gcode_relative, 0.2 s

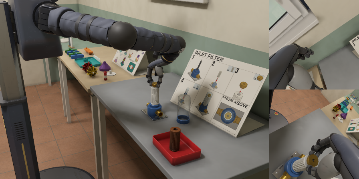R 466 -341 157, 0 -1 -100, -22 98 -1, 22, tips 14 28 124, 23 64 125, 6 65 125, -10 41 57, -22 41 52. L 553 -94 595, 0 0 -100, -100 0 0, 96, tips 15 12 123, 21 -106 124, 4 -106 125, -13 -107 122, -28 -104 102. Camera -172 -1296 595, 45 81 -38, 87 -49 -1

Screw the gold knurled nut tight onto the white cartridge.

T1 G91 G1 X0.2 Y0.3 Z0.2 A0.3 B0.1 C-22.3 S7.1
T1 M100 (thumb) 1.6 3.6 -1.0
T1 M100 (index) -0.5 -1.7 -0.6
T1 M100 (middle) 0.0 -1.5 -0.8
T1 M100 (little) -0.3 0.9 -0.8
T2 G91 G1 X0.0 Y-0.1 Z0.0
